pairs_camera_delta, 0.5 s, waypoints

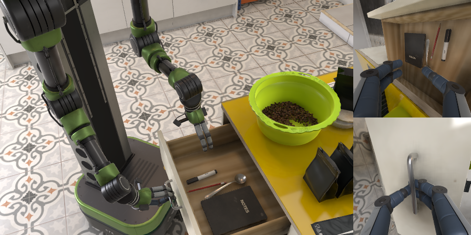R -19 293 1244, 91 1 42, 29 -74 -60, 0, tips 0 -2 143, 12 2 144, -12 2 144. L 106 99 1219, 33 93 13, -12 -9 99, 40, tips 0 29 145, 12 -28 147, -12 -28 147. Camera 1173, -7 -70 -71

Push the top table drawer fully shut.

R: position x=-4 y=-1 z=-2 rotation rx=-0.1 ry=+0.0 rz=+0.1 thumb thumb_x=+0 thumb_y=+25 thumb_z=-18 index index_x=+0 index_y=-19 index_z=-11 middle middle_x=+0 middle_y=-19 middle_z=-11 | L: position x=-22 y=-104 z=+59 rotation rx=-4.5 ry=+2.0 rz=-2.4 grip=-1 thumb thumb_x=+0 thumb_y=-1 thumb_z=+0 index index_x=+0 index_y=+0 index_z=+0 middle middle_x=+0 middle_y=+0 middle_z=-1
